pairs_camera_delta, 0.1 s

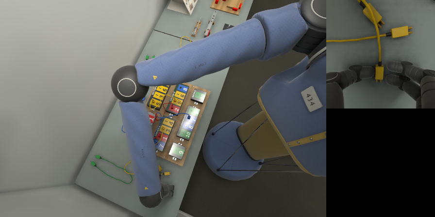R -19 440 1071, 5 32 95, 99 13 -10, 22, tips 0 -23 159, 15 22 160, -15 22 160. Base. Camera 2005, -5 -32 -95

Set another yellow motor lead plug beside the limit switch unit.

position x=+0 y=+0 z=+2 rotation rx=-0.1 ry=-0.1 rz=+0.0 grip=+1 thumb thumb_x=+0 thumb_y=+0 thumb_z=+0 index index_x=+0 index_y=+1 index_z=+0 middle middle_x=+0 middle_y=+0 middle_z=+1 | base forward=+0 left=+0 turn_left=+0.0
